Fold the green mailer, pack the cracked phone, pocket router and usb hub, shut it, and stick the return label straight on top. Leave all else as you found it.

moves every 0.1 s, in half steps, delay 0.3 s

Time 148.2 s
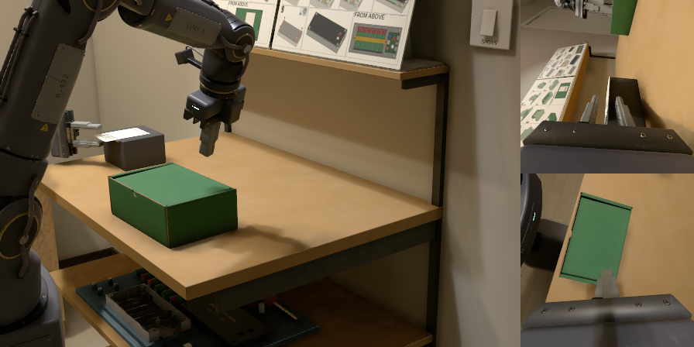C517 R473588569478593531559487580000e441508492 L403606675594500465500600500030e341549641

hold
hold
hold
L499472492500500502500
L502448484499500504500
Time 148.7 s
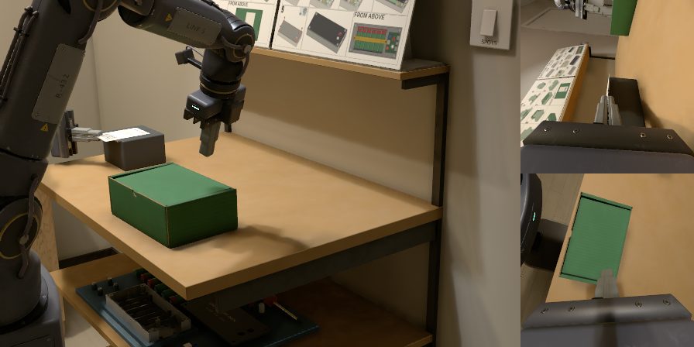C517 R473588569478593531559487580000e441508492 L403606675594500465500600500000e341549641

L508434458497500505500
L515438437497498505500
L524448416499498504500
L529464407499500504500
L531474407498500502500
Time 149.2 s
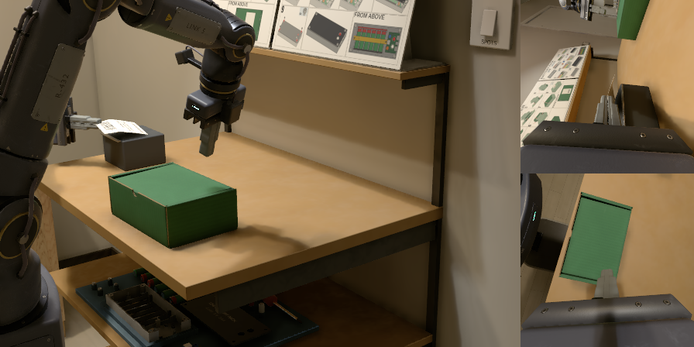C517 R473588569478593531559487580000e441507492 L404596670594502466497600498000e340541637

L533478404498500502500
L533482404498500502500
L535486402498500502500
L537492404498500502500
L539496402498500502500
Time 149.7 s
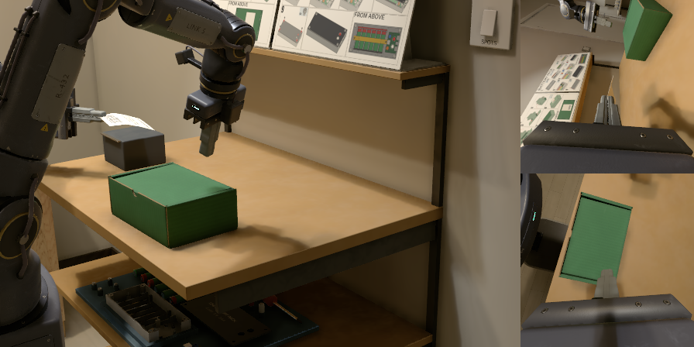C517 R473588569478593531558487580000e441508492 L414587643594504467494600496000e340521621

L537498406499500504500
L537498404
L539496404498500502500
L539496402498498502500
L537498404498498502500
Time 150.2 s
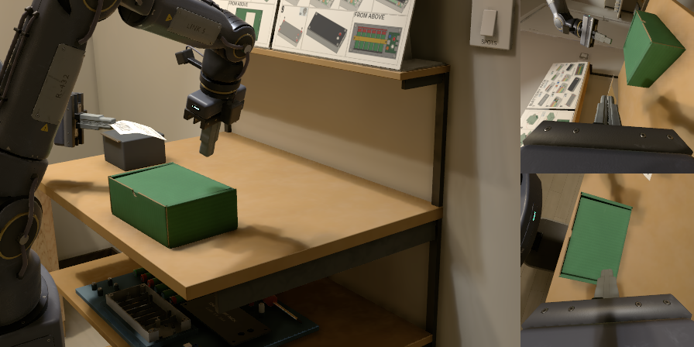C517 R473588569478593531559487580000e441508492 L423586620594506468492600494000e340515613

L537500406498500502500
L539500404498500502500
L539502406499500504500
L544510411497500505500
L545520417497500505500
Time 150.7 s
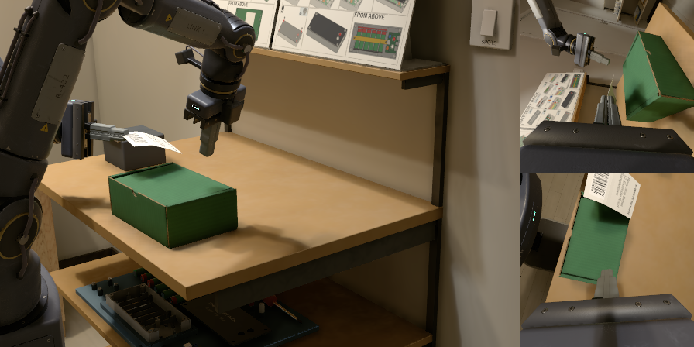C517 R473588569478593531559487580000e441508492 L435586592595507468490599492000e344512610

L539524434
L530520453498500502500
L515510478
L505502491
hold
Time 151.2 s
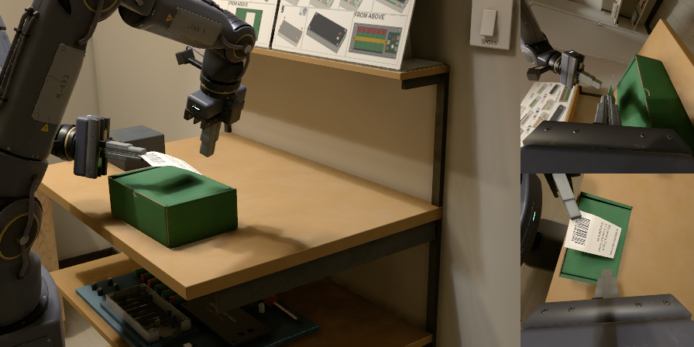C517 R473588569478593531559487580000e441508492 L445591574594510468487599490000e357516615

hold
hold
hold
L498500500
hold
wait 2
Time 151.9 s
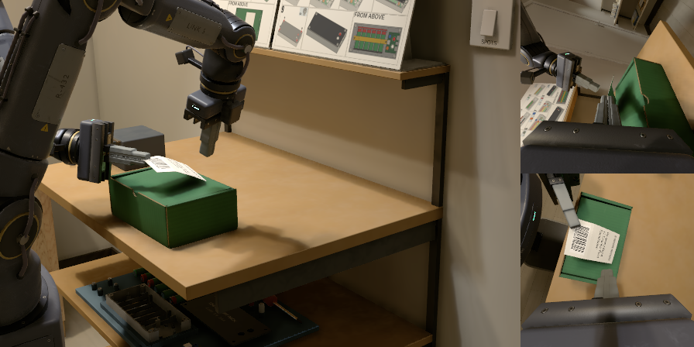C517 R473588569478593531559487580000e441508492 L446591572594510468486599490000e362518616

R486510516 L498514498500500502500
R474524534 L498530498
R463538550500498500500 L498538500
R463546552 L498536500498500500500
R471550536 L498522498
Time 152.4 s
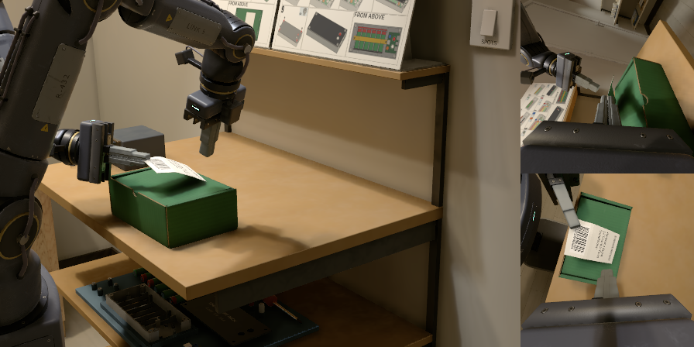C517 R472589570478593531559487580000e441508493 L446593572594510468486599490000e363518616

R486544514 L498506498
R494534503
R498524500
R500512498
L500498498500500500510
